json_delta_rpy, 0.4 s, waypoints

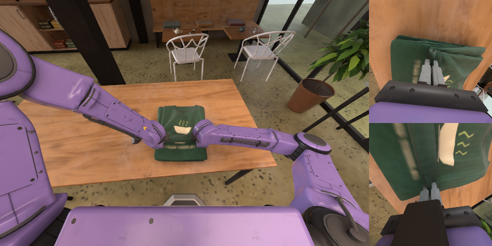R 428 -75 105, 38 1 -93, 93 2 38, 8. L 423 115 107, 38 1 -93, 93 2 38, 7. Base. Head 0 54. Camera 123 0 671, 58 0 -81, 0 -100 0

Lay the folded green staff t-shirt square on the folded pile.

{"right": {"position": {"x": -7.1, "y": -0.9, "z": -5.2}, "rotation": {"roll": -0.5, "pitch": 1.6, "yaw": 0.5}, "grip": 0.01}, "left": {"position": {"x": -7.4, "y": -0.1, "z": -5.2}, "rotation": {"roll": 0.0, "pitch": 1.6, "yaw": 0.1}, "grip": 0.05}}
